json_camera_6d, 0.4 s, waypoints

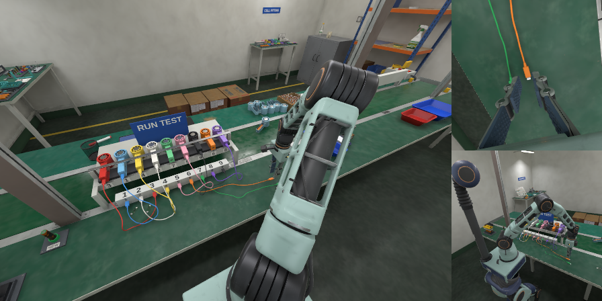R 247 110 856, -1 74 67, -36 -63 69, 24. Base. Camera 717, 0 -74 -67
{"arm": {"position": [0.247, 0.110, 0.856], "rotation": [-0.934, 0.236, -0.268, -0.357, -0.630, 0.689], "gripper": 0.024}, "base": [0.000, 0.000, 0.000]}

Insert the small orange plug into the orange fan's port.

{"arm": {"position": [0.236, 0.139, 0.880], "rotation": [-0.934, 0.237, -0.268, -0.357, -0.631, 0.689], "gripper": 0.024}, "base": [0.000, 0.000, 0.000]}
